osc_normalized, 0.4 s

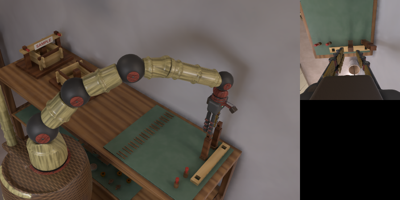R 636 -464 1051, 0 2 -100, 100 -2 0, 43. Base. Camera -434 -887 2161, 60 45 -66, 63 -77 5

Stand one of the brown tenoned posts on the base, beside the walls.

[-0.006, -0.003, -0.018, 0.000, 0.000, 0.000, 0.34, 0.000, 0.000, 0.000]
